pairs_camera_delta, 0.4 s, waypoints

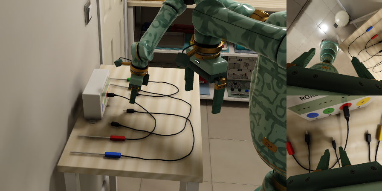R -41 10 1517, -18 83 53, 10 -52 85, 28. L 150 4 971, 0 85 53, -46 -47 75, 110. Base. Camera 878, 1 -85 -53

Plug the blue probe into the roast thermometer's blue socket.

R: position x=-9 y=+47 z=+28 rotation rx=-0.1 ry=+0.0 rz=-0.2 | L: position x=+0 y=+0 z=+0 | base forward=+0 left=+0 turn_left=+0.0
